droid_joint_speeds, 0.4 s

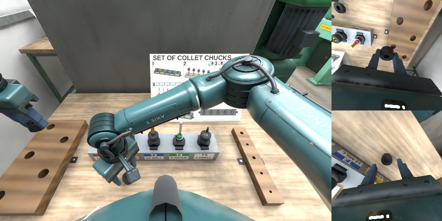R joints 92 -10 -105 96 -90 75 49, 293 126 58, -1 -1 -100, -83 56 0, 56. L joints 104 84 -88 125 -85 95 36, 361 354 216, 14 -1 -99, 7 100 0, 35. Torso joints 430. Base. Head 0 44. Camera 112 0 502, 72 0 -69, 0 -100 0

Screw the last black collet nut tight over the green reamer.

[-0.05, -0.01, -0.05, -0.03, -0.04, -0.04, 0.00, 0.49, 0.00, 0.00, 0.00, 0.00, 0.00, 0.00, 0.00, 0.78, 0.000, 0.000, 0.000, 0.000, 0.00, 0.00]
